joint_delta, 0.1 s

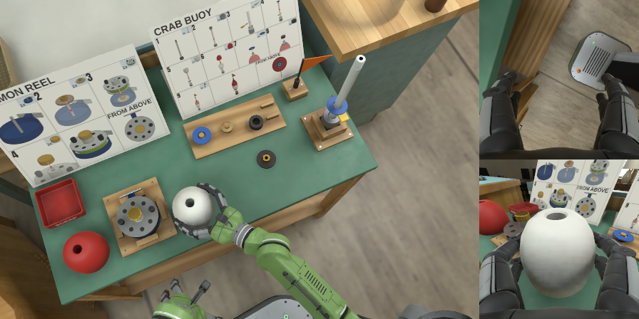R joints -16 -25 24 96 40 -27 61, 549 -6 78, 84 47 -26, 49 -87 4, 92, tips 19 -56 148, 18 52 147, -18 57 147, -18 -60 148. L joints -15 -45 54 108 129 144 162, 325 110 56, 8 -11 -99, -92 -38 -4, 126, tips 18 74 147, 18 -74 147, -18 -74 147, -18 74 147. Torso joints 691. Camera 281 -1 1157, 28 -16 -95, -48 -88 0

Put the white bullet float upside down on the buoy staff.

R484453563532308481635485t499540496i500438482m500436485r500563488
